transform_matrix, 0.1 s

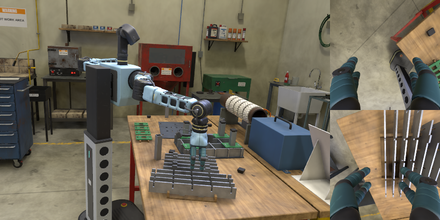R 18 -764 163, 0 0 -100, 62 79 0, 62, tips 19 -39 131, 19 40 131, -19 40 131, -19 -40 131. L 271 507 233, 0 0 -100, 41 -91 0, 112, tips 19 66 131, 19 -66 131, -19 -66 131, -19 66 131. Base. Camera -640 -1457 619, 56 79 -25, 82 -56 6
right matrix: -0.786 0.619 0.001 0.018 0.619 0.786 -0.001 -0.764 -0.002 0.000 -1.000 0.163; gripper: 0.062; thumb: 0.019 -0.039 0.131; index: 0.019 0.040 0.131; middle: -0.019 0.040 0.131; ring: -0.019 -0.040 0.131
left matrix: 0.914 0.406 0.000 0.271 0.406 -0.914 0.000 0.507 0.000 0.000 -1.000 0.233; gripper: 0.112; thumb: 0.019 0.066 0.131; index: 0.019 -0.066 0.131; middle: -0.019 -0.066 0.131; ring: -0.019 0.066 0.131
base: 0.000 0.000 0.000

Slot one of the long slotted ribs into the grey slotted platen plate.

right matrix: -0.786 0.619 0.001 0.018 0.619 0.786 -0.002 -0.764 -0.003 -0.001 -1.000 0.151; gripper: 0.054; thumb: 0.019 -0.034 0.131; index: 0.019 0.035 0.131; middle: -0.019 0.035 0.131; ring: -0.019 -0.035 0.131
left matrix: 0.914 0.406 0.000 0.271 0.406 -0.914 0.001 0.507 0.001 -0.001 -1.000 0.233
